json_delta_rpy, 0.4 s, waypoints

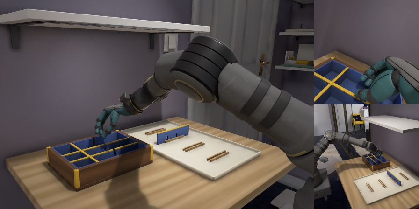R 648 83 91, 10 49 -86, 99 0 12, 18, tips 12 24 105, 18 55 106, 3 55 105. Base. Camera -8 457 360, 72 -65 -23, -67 -74 3

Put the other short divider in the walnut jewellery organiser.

{"arm": {"position": {"x": 6.1, "y": -150.6, "z": 9.0}, "rotation": {"roll": -27.7, "pitch": 2.7, "yaw": -2.2}, "grip": 0.30, "thumb": {"thumb_x": 0.0, "thumb_y": -3.5, "thumb_z": -0.6}, "index": {"index_x": -1.0, "index_y": 2.3, "index_z": -0.3}, "middle": {"middle_x": 0.0, "middle_y": 3.8, "middle_z": -0.3}}, "base": {"forward": 0.0, "left": 0.1, "turn_left": 0.0}}
